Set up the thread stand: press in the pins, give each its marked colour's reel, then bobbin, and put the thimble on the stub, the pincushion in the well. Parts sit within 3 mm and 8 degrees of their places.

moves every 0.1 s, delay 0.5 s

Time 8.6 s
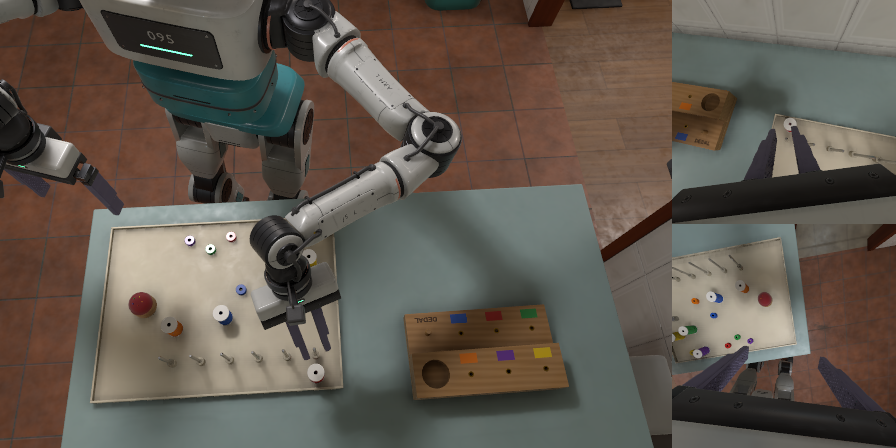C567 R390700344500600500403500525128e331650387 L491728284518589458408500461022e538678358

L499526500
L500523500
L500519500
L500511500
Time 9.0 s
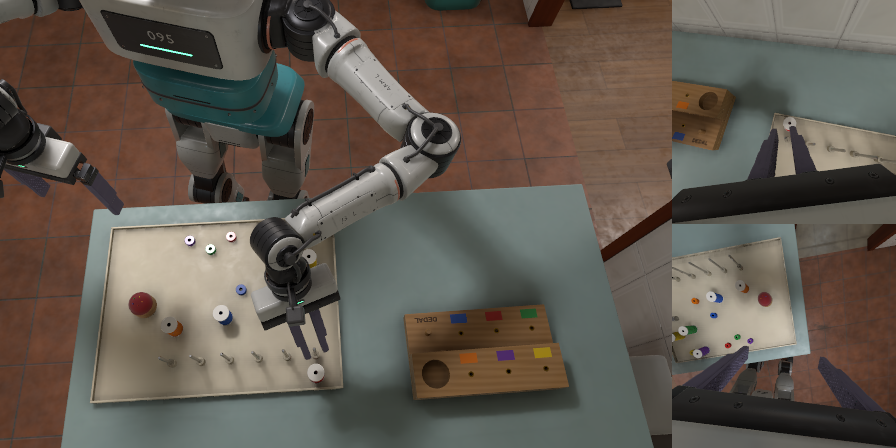C567 R390700344500600500403500525128e331650387 L491733284518589458408500461022e538680358

hold
hold
L500500501500500501478
hold
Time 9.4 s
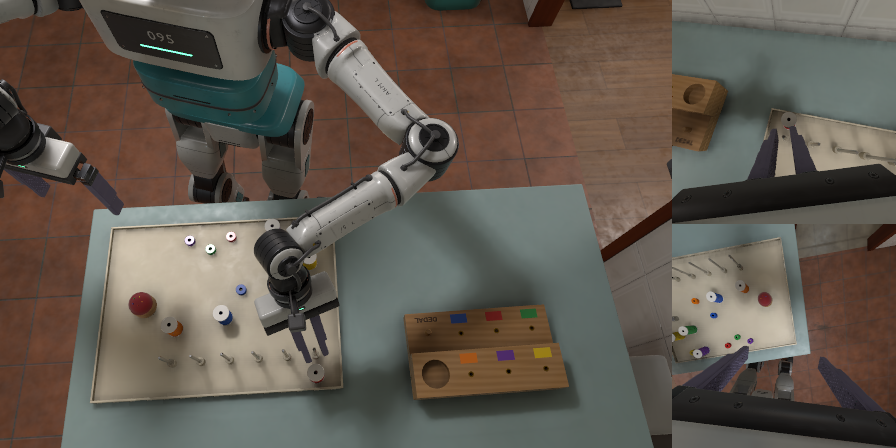C567 R390700344500600500403500525128e331650387 L491743284518589458408500461022e538683358

L500500500
hold
hold
hold
hold
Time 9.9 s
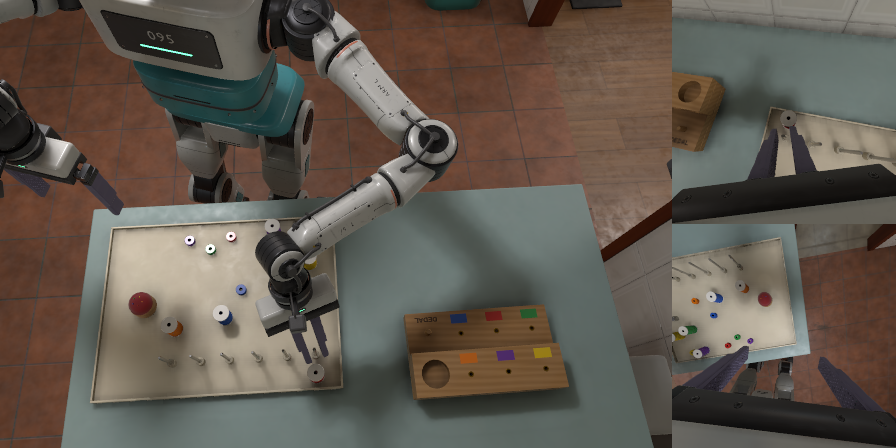C567 R390700343500600500403500525128e331650387 L491744284517589458408500461022e539684359

hold
L500490500
L502480500
L511475499500499499500
L523475499500498499500
L537478498500497500500
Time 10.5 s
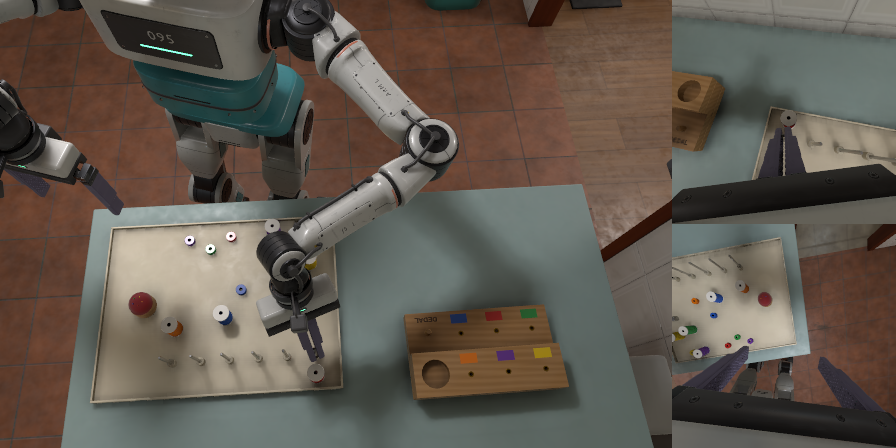C567 R390700343500600500403500525128e331650387 L491744284517589458408499461005e539684358

L546484497500497500500
L550489496500497500500
L551492496500496500500
L552494497500496500500e517494520
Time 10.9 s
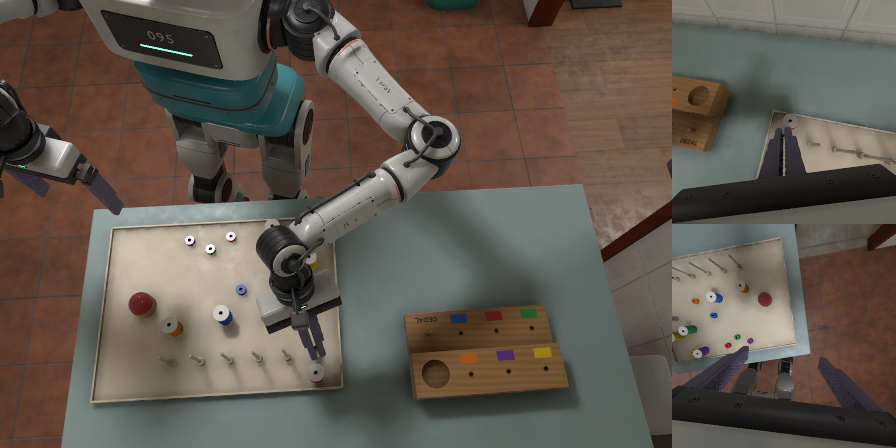C567 R390700343500600500403500525128e331650387 L496734284518589458408500460005e541681360

L552495497500496499500
L552496496499496499500
L552496496499496500500
L552496497500496500500
